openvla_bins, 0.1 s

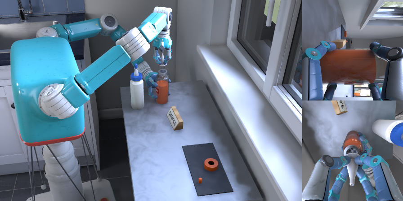R 51 -178 1559, 2 82 58, -66 -42 62, 16, tips 0 -15 122, 14 0 122, 0 14 121, -14 0 122. L 51 -54 1646, 44 50 -74, 63 -76 -14, 80, tips 0 48 123, 48 0 124, 0 -45 124, -45 0 124. Base. Camera 968, -2 -82 -57

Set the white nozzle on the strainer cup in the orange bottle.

128 134 133 128 128 128 1 128 128 128 128 128 128 128 128 128 128 128 128 128 128 128 128 128 128 132 128 128 128 128 128 128 128 129 128 128 128 128 128 128 128
